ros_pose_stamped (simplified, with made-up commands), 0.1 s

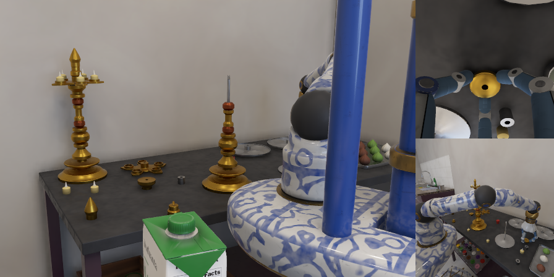R 349 -537 13, 0 1 -100, -86 -51 -1, 37, tips 0 -26 145, 23 13 145, -23 14 145. Base. Camera -339 850 443, 62 -75 -24, -77 -64 0
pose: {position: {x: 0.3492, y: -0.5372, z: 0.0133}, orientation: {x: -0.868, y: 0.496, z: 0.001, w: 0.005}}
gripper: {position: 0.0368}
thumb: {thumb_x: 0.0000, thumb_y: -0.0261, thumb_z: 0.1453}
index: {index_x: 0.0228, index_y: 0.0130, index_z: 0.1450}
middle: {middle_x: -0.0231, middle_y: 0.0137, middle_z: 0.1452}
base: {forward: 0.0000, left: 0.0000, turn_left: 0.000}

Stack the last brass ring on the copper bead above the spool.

pose: {position: {x: 0.3494, y: -0.5359, z: 0.0351}, orientation: {x: -0.868, y: 0.496, z: 0.001, w: 0.005}}
gripper: {position: 0.0221}
thumb: {thumb_x: 0.0000, thumb_y: -0.0177, thumb_z: 0.1423}
index: {index_x: 0.0128, index_y: 0.0070, index_z: 0.1409}
middle: {middle_x: -0.0112, middle_y: 0.0066, middle_z: 0.1402}
base: {forward: -0.0001, left: 0.0000, turn_left: 0.000}
